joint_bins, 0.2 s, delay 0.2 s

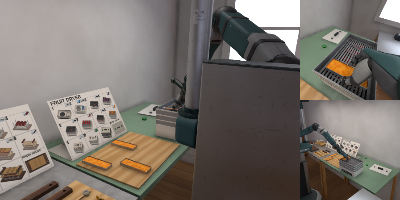R joints -54 55 86 1 49, 436 571 177, -27 40 -87, 95 27 -17, 26, tips 16 19 124, 16 74 125, 6 45 63. Torso joints 832. Base. Camera -573 -111 548, 73 63 -26, 66 -75 2

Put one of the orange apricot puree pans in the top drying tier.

128 129 127 128 128 28 128 128 128 128 128 128 128 128 128 128 128 128 128
